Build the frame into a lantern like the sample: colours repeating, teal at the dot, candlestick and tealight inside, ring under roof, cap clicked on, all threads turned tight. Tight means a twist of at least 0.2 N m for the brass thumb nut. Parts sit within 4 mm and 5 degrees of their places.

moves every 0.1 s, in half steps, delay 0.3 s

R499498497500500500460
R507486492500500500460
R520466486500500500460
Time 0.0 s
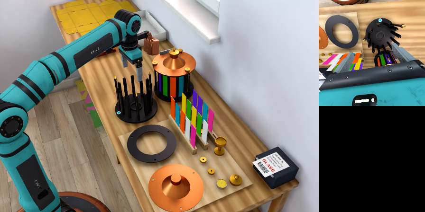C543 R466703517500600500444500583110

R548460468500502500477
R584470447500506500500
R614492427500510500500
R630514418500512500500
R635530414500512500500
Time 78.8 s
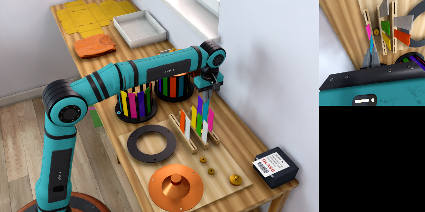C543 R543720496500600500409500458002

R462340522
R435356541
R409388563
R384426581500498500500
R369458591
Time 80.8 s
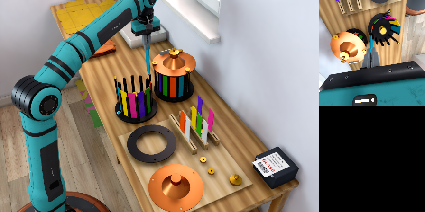C543 R481688540500600500410500456002

hold
hold
R500498496
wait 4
R499520497
R501542498
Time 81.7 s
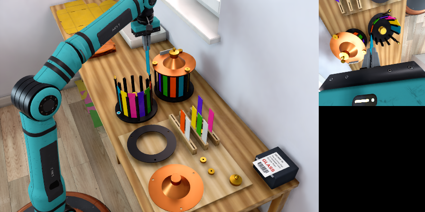C543 R481688540500600500410500456002

R501560498
R501560498
R499550497
R499540497
R498542496
R499554497
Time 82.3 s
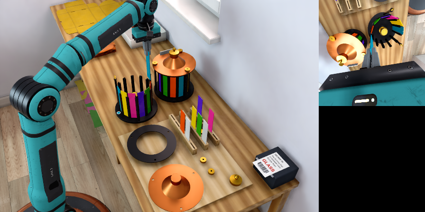C543 R482697540500600500410500456002

R499574497
R499592497
R499604497
R499608497
R499598497
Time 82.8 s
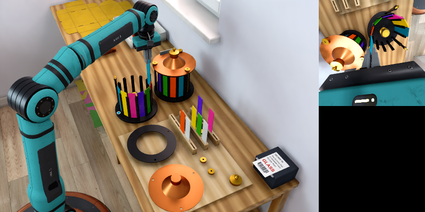C543 R482708540500600500410500456002

R499582497
R498560496
R498540496
R499522497
hold
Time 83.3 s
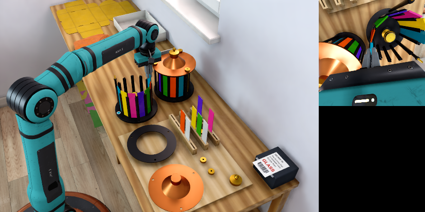C543 R482728540500600500410500456002

hold
hold
R499498497500500500522
hold
hold
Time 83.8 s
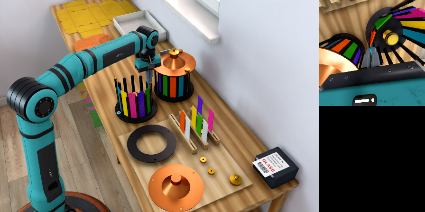C543 R482732540500600500410500456002

hold
R499492497
R499468497
R507442492
R533428463
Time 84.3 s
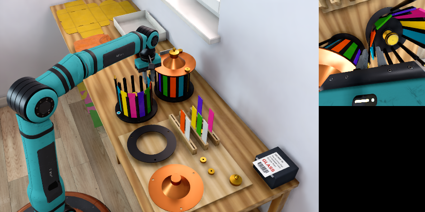C543 R482732540500600500410500456024

R566430429
R594450400500502500500
R612470385
R619488377
R621498373
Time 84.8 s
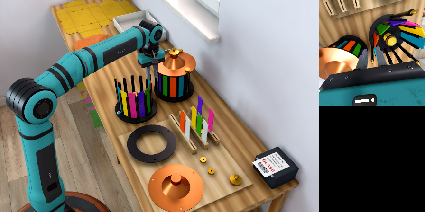C543 R490721532500600500410500456024

R622504372
R622508372
R620516375498502499500
R612528385
R588542407
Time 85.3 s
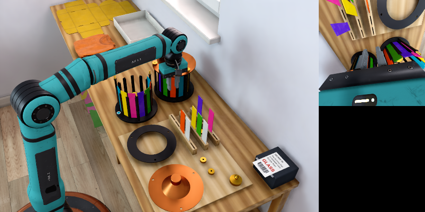C543 R513720508500600501410500457024

R560554435
R533558463
R514554483
R504536493
hold
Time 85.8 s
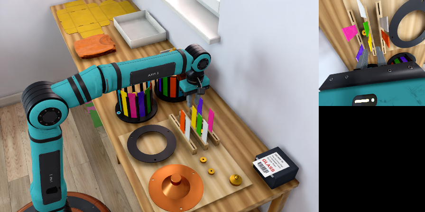C543 R530729491499600500409500458024

hold
hold
hold
R497498501
hold
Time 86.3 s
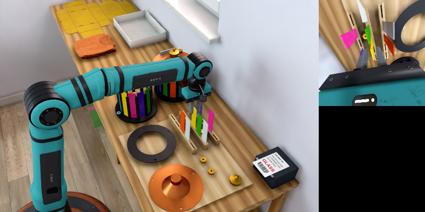C543 R531734490500600500409500458024

R496498502
R496498502
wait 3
R497496501500500500476
hold
hold
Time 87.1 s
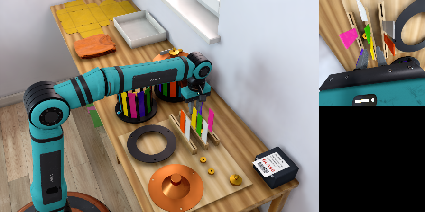C543 R531734490500600500409500458024

R498498499
R498496499
R498478499
R498452499
R496420500
R493396505501498498500
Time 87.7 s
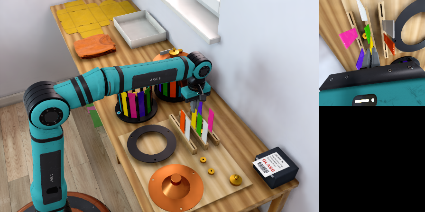C543 R531733490500600500409500458002

R476378521500492500500
R458370541500484500500
R436374563500476500500
R419386580500472500500
R405402593500472500500
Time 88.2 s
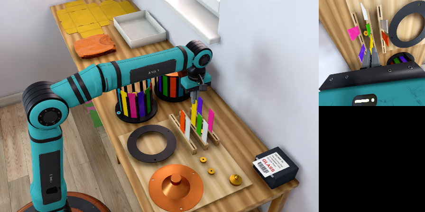C543 R529716492500600500410500456002

R397418603500472500500
R392428608502470501500
R388436611502470501500
R387440613502470501500
R385444612501470503500
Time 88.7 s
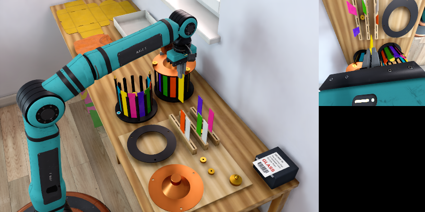C543 R513696509501600500420500440002

R386450614501470503500
R387458613501472503500
R393478607500474500500
R404498595500478500500
R429518568
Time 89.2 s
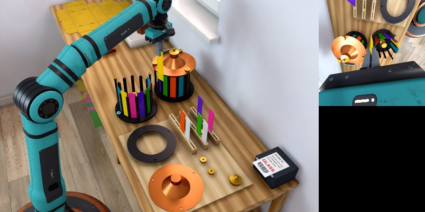C543 R491685531500600500434500425002

R456530541502492501500
R480528519
hold
hold
hold
